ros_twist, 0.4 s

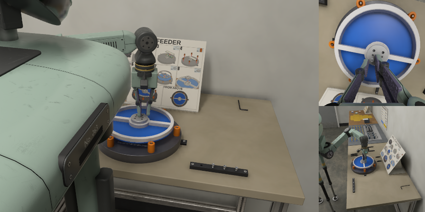R 643 -111 103, 0 0 -100, -20 98 0, 16. Base. Camera -261 -306 589, 88 14 -45, 17 -98 4

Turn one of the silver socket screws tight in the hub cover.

twist: {linear: {x: -0.009, y: 0.011, z: 0.000}, angular: {x: 0.01, y: 0.00, z: 2.20}}
gripper: {position: 0.016}
cmd_vel: {linear: {x: 0.000, y: 0.000}, angular: {z: 0.000}}
